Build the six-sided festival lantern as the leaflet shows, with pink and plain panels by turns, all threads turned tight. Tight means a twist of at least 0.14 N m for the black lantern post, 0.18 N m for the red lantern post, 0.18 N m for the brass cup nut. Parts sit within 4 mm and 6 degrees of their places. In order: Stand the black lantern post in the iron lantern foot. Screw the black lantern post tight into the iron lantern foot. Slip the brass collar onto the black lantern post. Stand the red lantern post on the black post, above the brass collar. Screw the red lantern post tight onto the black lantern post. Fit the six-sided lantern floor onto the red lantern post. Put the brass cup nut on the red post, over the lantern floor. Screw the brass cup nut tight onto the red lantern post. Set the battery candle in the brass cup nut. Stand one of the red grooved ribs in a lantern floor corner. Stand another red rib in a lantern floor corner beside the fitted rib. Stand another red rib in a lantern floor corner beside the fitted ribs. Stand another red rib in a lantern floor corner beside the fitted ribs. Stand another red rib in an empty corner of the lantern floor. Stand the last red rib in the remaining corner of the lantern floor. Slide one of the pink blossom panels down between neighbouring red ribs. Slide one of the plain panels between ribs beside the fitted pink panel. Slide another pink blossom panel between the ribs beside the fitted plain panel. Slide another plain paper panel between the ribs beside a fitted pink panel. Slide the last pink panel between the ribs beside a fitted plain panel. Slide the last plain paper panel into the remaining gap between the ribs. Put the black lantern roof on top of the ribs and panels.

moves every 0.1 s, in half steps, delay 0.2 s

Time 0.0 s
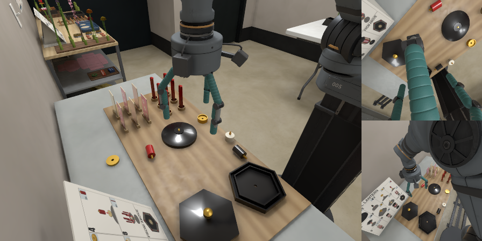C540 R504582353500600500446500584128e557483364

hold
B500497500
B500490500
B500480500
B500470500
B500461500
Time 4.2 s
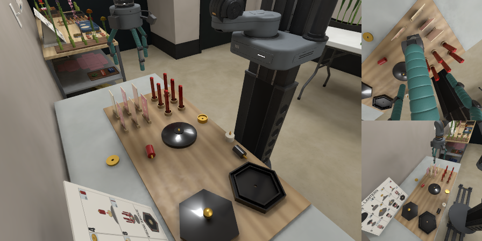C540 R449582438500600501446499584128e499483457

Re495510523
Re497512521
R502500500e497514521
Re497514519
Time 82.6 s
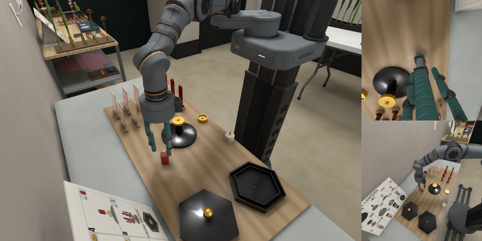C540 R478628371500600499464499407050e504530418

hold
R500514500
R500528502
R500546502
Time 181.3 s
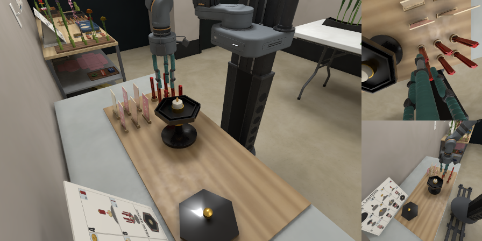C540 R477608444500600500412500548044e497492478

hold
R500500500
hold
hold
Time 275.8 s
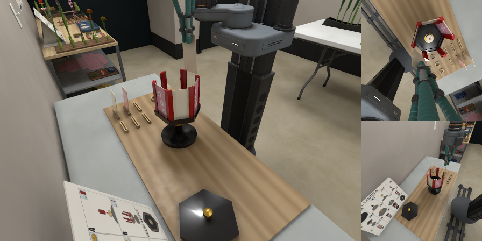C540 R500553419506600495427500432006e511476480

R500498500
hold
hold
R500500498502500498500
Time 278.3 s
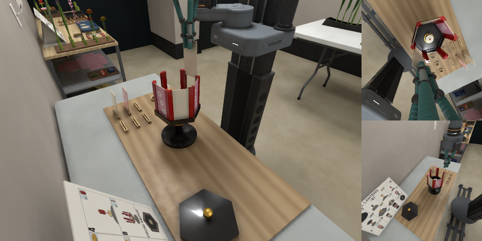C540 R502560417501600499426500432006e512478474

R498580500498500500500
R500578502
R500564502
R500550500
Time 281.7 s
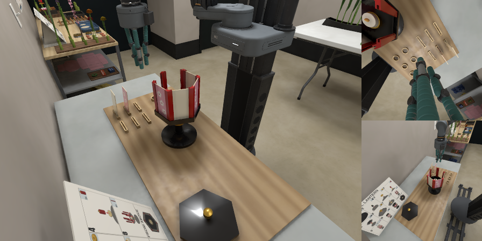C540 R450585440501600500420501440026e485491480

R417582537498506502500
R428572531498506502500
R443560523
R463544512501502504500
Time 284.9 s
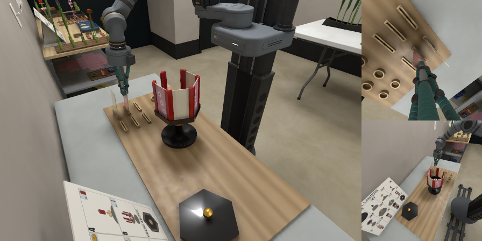C540 R427621451492600495416491446006e470512483

R502472502
R506444501
R510420501500504500500
R522404497500520498500e532444513
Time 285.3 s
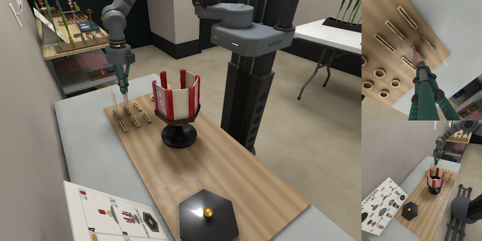C540 R427617451492600495416491446006e472508484

R537402488501538496500e542444508
R546406481501550496500e542450500
R547410479501556494500
R549414478499558494500
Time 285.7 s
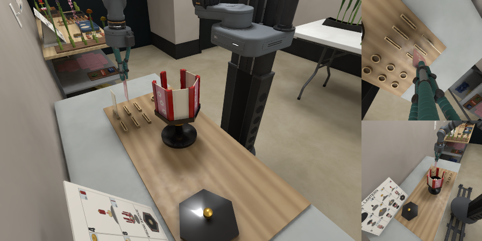C540 R432596450492600496408491463006e481496486

R549414477499560494500
R549414477499560496500
R549414477499560496500
R551414476497560496500
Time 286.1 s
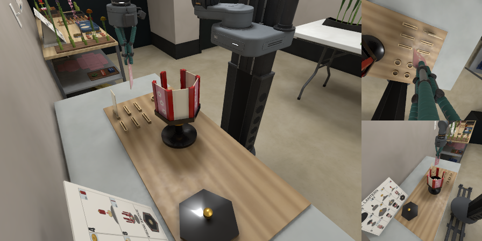C540 R443577445493600498400493505006e489486486

R551416476497560496500
R557424473497560496500
R564436470497562496500
R576454464497564496500
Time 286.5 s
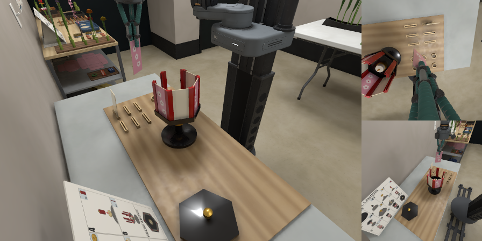C540 R453559440494600498412495547006e497480486

R585470459498562498500
R589486458498560498500
R591496458498558498500e532500485
R581500462498552498500
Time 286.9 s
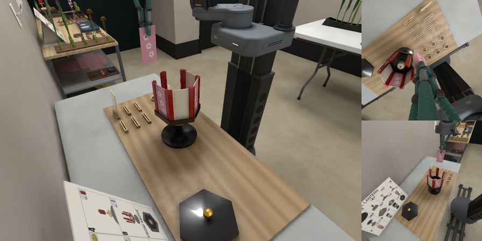C540 R470550432494600498442498582006e505476484

R566502470496542499500
R545506479496528499500
R525510488498516500500
R510510497
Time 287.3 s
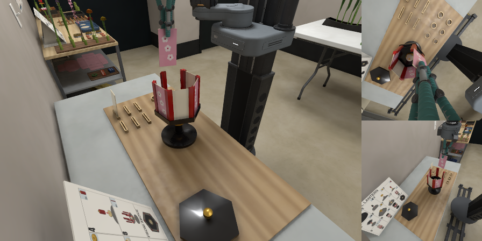C540 R486550424493600498474500596006e510476481

R502506500500502498500
hold
hold
hold
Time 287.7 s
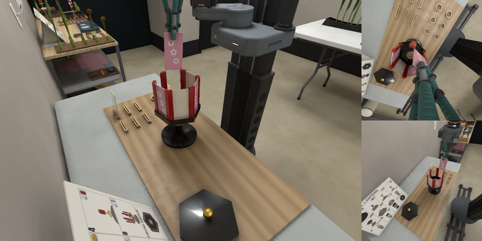C540 R488552424493600498478500598006e510477481

R502500500501500504500
R502500502499500506500
hold
hold
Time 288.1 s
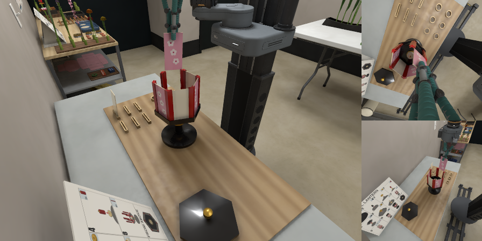C540 R488552424493600498479500598006e510477481

R498504500
R498506498
R502506500500500502500
R504504499500502502500
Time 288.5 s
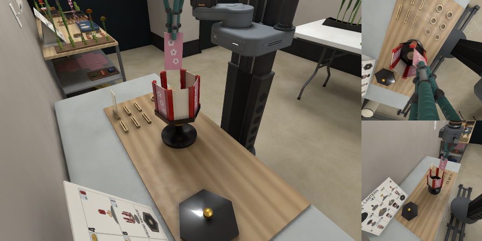C540 R488553424491600498478500598006e511476481

R502504500
R500506500
R500506500
R500506500
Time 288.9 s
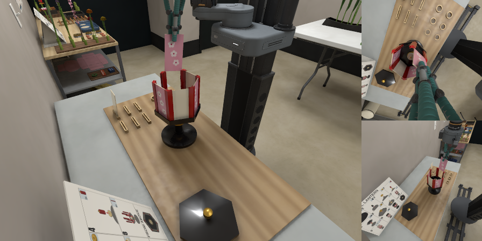C540 R488554424490599498479500598006e511477481

hold
hold
R500500500
hold
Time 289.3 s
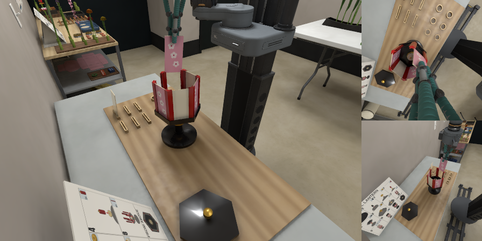C540 R488555424490600498479500598006e511477481

hold
R496504499501500496500
R490510498503500491500
R486524498502500488500
R486538498502500488500
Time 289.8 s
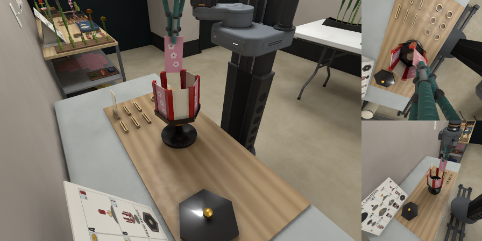C540 R488556423493600499479499598006e510477480

R492558499
R498576498
R500584500
R500580500498500500500
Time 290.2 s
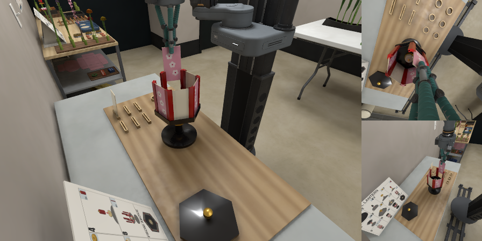C540 R486568423499600501479499598006e506481476

R500568502
R500552502
R500536500
R500526500
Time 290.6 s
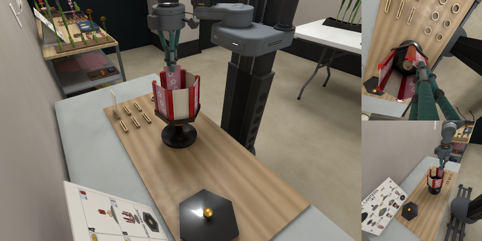C540 R485582423499600500479499598006e505486474

R500514500
hold
R500504500
hold
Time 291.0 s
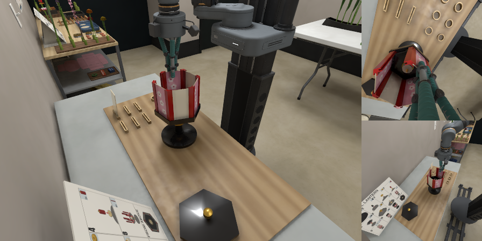C540 R486585423499600500479500598006e505487473

R500504500500500500514
hold
hold
hold
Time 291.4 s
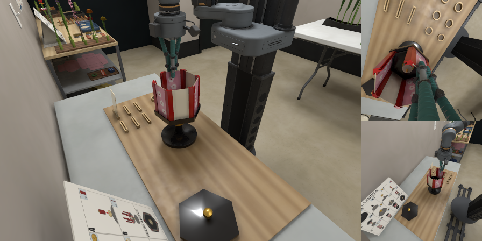C540 R486586423498600500479500598011e505487473

hold
hold
hold
hold
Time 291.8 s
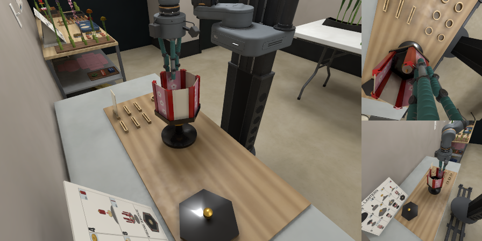C540 R486586423499600500479500598020e505487473

R500488500500500500506
R498474500500498500500
R488458504500490500500
R475448506502480500500
R449454512502466498500
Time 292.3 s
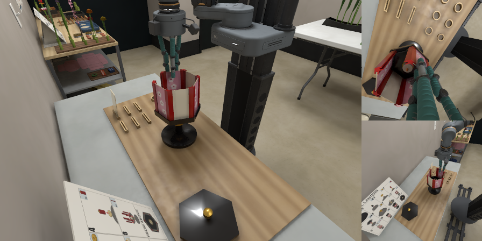C540 R485582423499600500478500598026e505485475

R428470519500452498500
R414486523500444500500
R410494523500442502500e458520504
R412500523502442500500e456522501
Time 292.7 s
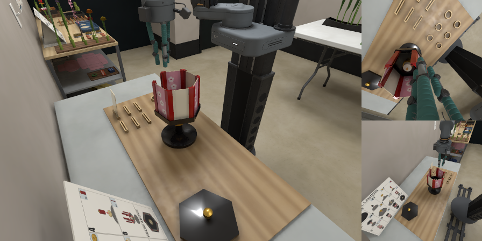C540 R476574426500600500456500590026e501483476

R411504525500444500500
R412512521500442502500
R416524521500442502500
R424536519500442502500
